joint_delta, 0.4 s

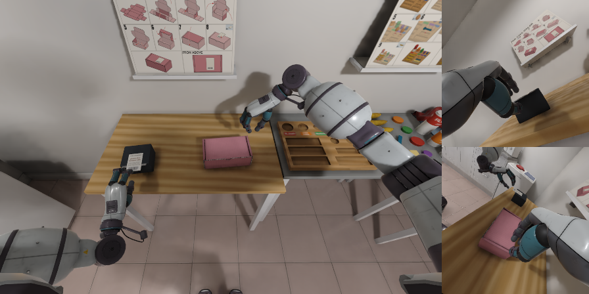R joints 60 39 -49 88 93 -79 -61, 676 -142 158, 0 6 -100, -9 99 6, 14, tips 22 41 153, 30 75 155, 6 76 154. L joints 45 71 -102 119 -72 -91 130, 469 364 84, 87 13 -48, -47 -7 -88, 30, tips 21 -32 153, 30 -83 155, 6 -84 155. Torso joints 547. Base. Head 0 52. Camera 132 0 719, 62 0 -79, 0 -100 0

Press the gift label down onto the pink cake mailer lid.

R500500500498500500499501t500500500i500501500m500500500 L508488513479515519505499t500499500 B500500500 E499500
